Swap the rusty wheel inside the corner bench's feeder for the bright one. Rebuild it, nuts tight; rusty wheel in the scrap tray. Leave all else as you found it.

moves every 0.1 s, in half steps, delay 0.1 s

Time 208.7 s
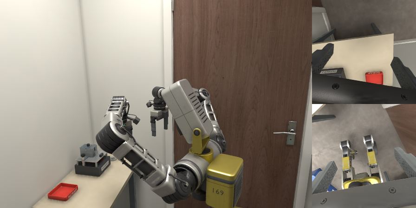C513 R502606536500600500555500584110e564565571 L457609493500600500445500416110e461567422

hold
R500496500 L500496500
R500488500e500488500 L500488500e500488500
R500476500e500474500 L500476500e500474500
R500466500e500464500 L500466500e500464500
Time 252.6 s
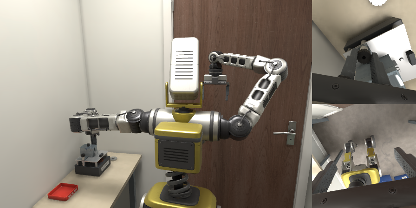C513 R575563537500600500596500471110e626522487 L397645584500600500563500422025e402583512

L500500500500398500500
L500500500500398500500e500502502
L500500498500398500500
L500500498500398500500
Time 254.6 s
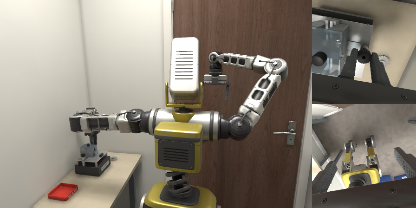C513 R575563537500600500596500471110e626522487 L396643584500600500529500596025e402582512

L527486505500512500500
L550496513500524500500
L562512516500532500500
L564528516500534500500
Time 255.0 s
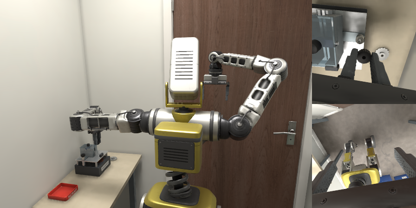C513 R575563537500600500596500471110e626522487 L404641586500600500541500591025e403582513

L560536516500534500500
L556540517500534498500
L556544515502534498500
L554546515502534500500
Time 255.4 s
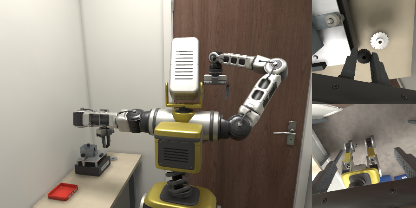C513 R575563537500600500596500471110e626522487 L418651590500600500566500576025e405578521

L554546515500534500500
L554546515500534500500
L552546513500534500500e520502542
Re498504500 L554546513500534500500e522510540
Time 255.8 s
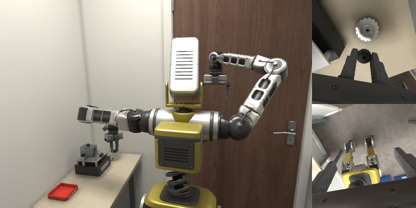C513 R575563537500600500596500471110e626522487 L430661593500600500583500556025e409577531

L556544515500534500500
L556540515500534500500
L552530515502530500500
L543522512502524500500
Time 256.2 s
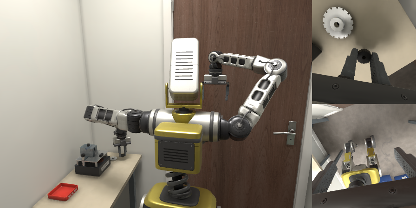C513 R575563537500600500596500471110e626522487 L442670596499600500594501534025e414579540

L525520508
L508520503500504500500
L500516500
L498510500500500500511
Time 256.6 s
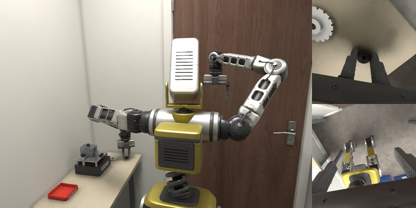C513 R575563537500600500596500471110e626522487 L446674597499600500596501528025e417580543

L500506500
L500502500
hold
hold
hold
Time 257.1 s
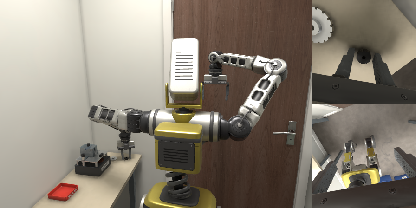C513 R575563537500600500596500471110e626522487 L445675597499600500596500528036e417580543

L500492500
L500484500
L500476500
L498468498
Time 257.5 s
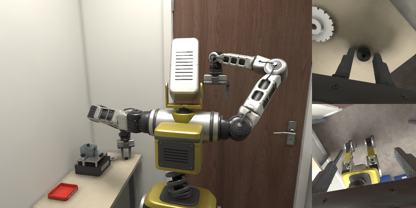C513 R575563537500600500596500471110e626522487 L445673597500600500596500528036e417580543

L487458489500510500500
L472448477498520500500
L458436466498528498500
L448430459500532500500
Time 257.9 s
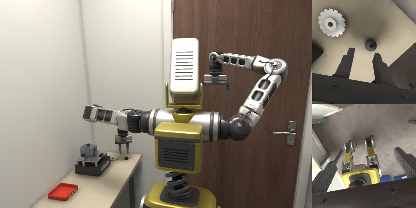C513 R575563537500600500596500471110e626522487 L441662593500600500598500518036e412578537

L443430455500534500500
L443432453498534500500
L441436452498534500500
L437442450500534500500
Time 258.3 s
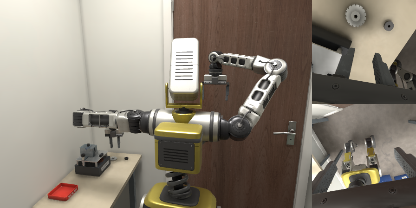C513 R575563537500600500596500471110e626522487 L429647583500600500600500492036e404579519

L435446448500532500500
L432450446498532500500e493524432
L430458445498534500500
L426466443498534500500
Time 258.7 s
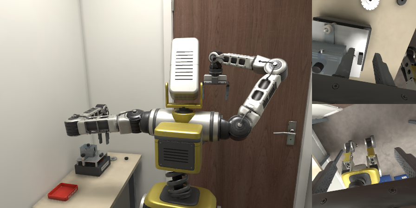C513 R575563537500600500596500471110e626522487 L414635572500600500595500468036e401583502

L424478441500534500500
L424490441500534500500e506518441
L428508443498532502500
L439522450498530502500
